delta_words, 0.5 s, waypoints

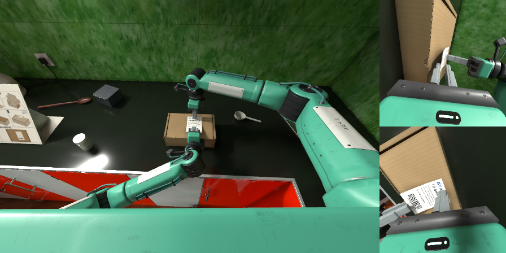R 26 553 501, -1 100 -8, 22 8 97, 0. L 19 546 397, 4 37 93, 3 -93 37, 13. Base. Head 0 52. Camera 652, 0 79 61, 100 0 0

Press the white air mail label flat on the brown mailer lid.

R down 11 tipaway 0 open 1 L left 1 near 35 tipaway 0 B500500501
